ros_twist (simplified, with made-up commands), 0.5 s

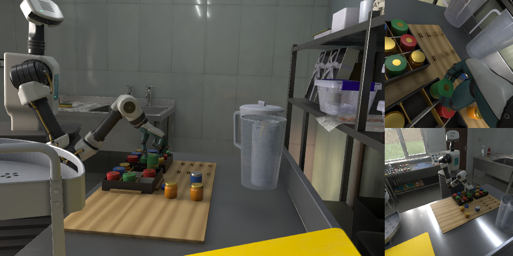R 475 -221 917, 0 0 -100, 98 21 0, 39, tips 15 17 124, 24 71 125, 6 71 126, -10 43 56, -22 41 51. Base. Camera 370 -1476 1253, 20 96 -18, 98 -19 3

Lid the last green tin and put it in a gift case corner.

twist: {linear: {x: 0.003, y: 0.000, z: -0.063}, angular: {x: -0.07, y: 0.05, z: 0.00}}
gripper: {position: 0.024}
thumb: {thumb_x: 0.000, thumb_y: 0.000, thumb_z: 0.000}
index: {index_x: 0.000, index_y: 0.000, index_z: 0.000}
middle: {middle_x: 0.000, middle_y: 0.000, middle_z: 0.000}
ring: {ring_x: 0.000, ring_y: 0.000, ring_z: 0.000}
little: {little_x: 0.000, little_y: 0.000, little_z: 0.000}
cmd_vel: {linear: {x: 0.000, y: 0.000}, angular: {z: 0.000}}
